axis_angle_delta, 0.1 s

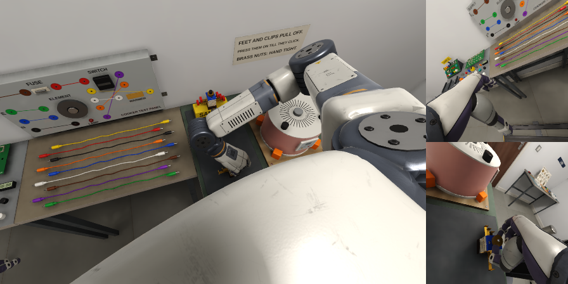R 302 -259 852, 0 -1 -100, -74 -67 1, 9, tips 17 30 106, 18 63 107, 6 45 63, -10 43 56, -22 41 51. L 319 380 932, 0 0 -100, -100 0 0, 96, tips 15 12 123, 21 -106 124, 4 -106 125, -13 -107 122, -28 -104 102. Base. Head -34 60. Camera 105 -37 1524, 41 -28 -87, -56 -83 0

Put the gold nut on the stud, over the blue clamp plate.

right position: 0.0 0.0 0.0; rotation: 0.01 0.00 -1.00 3.3; gripper: 0.0; thumb: 0.2 1.4 -0.6; index: 0.2 -1.4 -0.7; middle: 0.0 -0.1 0.0; ring: 0.0 -0.1 0.0; little: 0.1 -0.1 0.0
left position: 0.0 0.0 0.0
base: 0.0 0.0 0.0
head: -0.1 -0.1
